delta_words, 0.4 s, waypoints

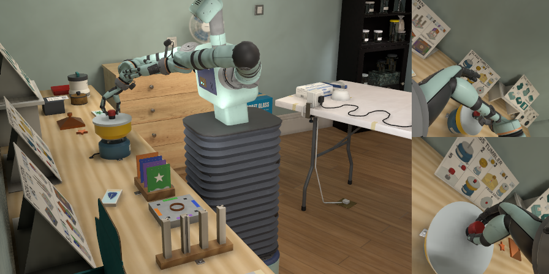R -412 591 1963, 0 100 0, -99 1 -15, 28, tips 14 19 105, 18 59 105, 4 59 105. L -275 369 1820, -65 5 76, 71 -33 63, 81, tips 13 10 103, 18 -89 104, 3 -89 105. Base. Camera 783, -1 34 94, 100 2 0

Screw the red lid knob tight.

R right 1 down 1 away 2 ccw 46 open 7t499497499i500503500m500505500 L away 1 tipaway 0 B500500500
